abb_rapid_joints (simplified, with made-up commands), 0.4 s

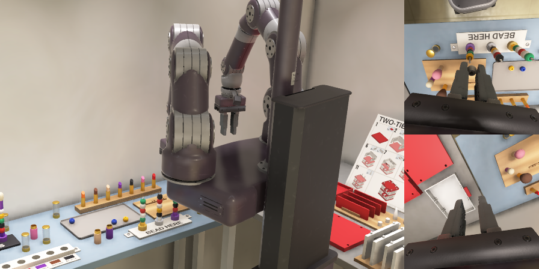R joints 24 10 42 93 0 36 0, 386 -338 240, -1 0 -100, 41 91 0, 26. L joints -41 30 36 88 -1 26 21, 357 -64 155, 0 1 -100, 35 94 1, 16. Torso joints 813. Base. Camera -882 1168 902, 64 -69 -33, -72 -69 5
T_ROB_R: MoveAbsJ [24.4,9.5,41.8,93.1,-0.1,35.9,-0.1], v10, fine, tool0;
T_ROB_R: g_MoveTo 25.7;
T_ROB_L: MoveAbsJ [-40.6,30.0,35.8,88.2,-1.0,26.1,21.2], v10, fine, tool0;
T_ROB_L: g_MoveTo 16.4;
Set_torso [812.8];
Set_base [0.0,0.0,0.0];

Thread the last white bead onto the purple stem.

T_ROB_R: MoveAbsJ [24.4,9.5,41.8,93.1,0.0,35.9,-0.2], v10, fine, tool0;
T_ROB_L: MoveAbsJ [-41.1,30.3,35.7,87.9,-0.4,26.2,21.2], v10, fine, tool0;
T_ROB_L: g_MoveTo 10.6;
